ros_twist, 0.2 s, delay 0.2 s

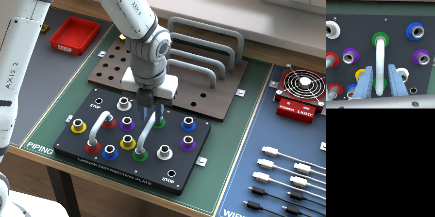R 463 -170 78, 0 0 -100, -1 -100 0, 25. Camera -251 -409 939, 64 19 -74, 27 -96 -1

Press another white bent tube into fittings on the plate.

twist: {linear: {x: 0.100, y: -0.015, z: 0.006}, angular: {x: 0.00, y: 0.00, z: 0.69}}
gripper: {position: 0.025}
